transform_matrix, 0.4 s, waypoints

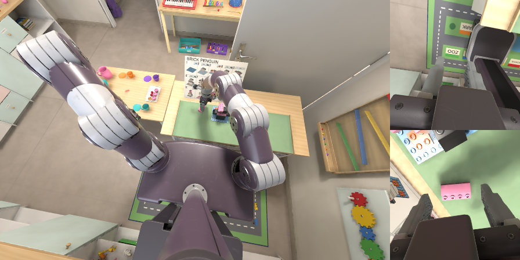R 514 23 84, -1 0 -100, -96 29 1, 81. L 232 389 208, 0 0 -100, -1 -100 0, 36. Base. Camera -2 11 898, 36 6 -93, 16 -99 0
right matrix: -0.289 -0.957 -0.014 0.514 -0.957 0.289 -0.003 0.023 0.007 0.013 -1.000 0.084; gripper: 0.081
left matrix: 1.000 -0.005 -0.003 0.232 -0.005 -1.000 -0.003 0.389 -0.003 0.003 -1.000 0.208; gripper: 0.036
base: 0.000 0.000 0.000

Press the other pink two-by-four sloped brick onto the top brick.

right matrix: -0.291 -0.957 -0.006 0.518 -0.957 0.291 0.005 0.036 -0.003 0.008 -1.000 0.073
left matrix: 1.000 -0.012 0.001 0.232 -0.012 -1.000 0.004 0.389 0.001 -0.004 -1.000 0.208
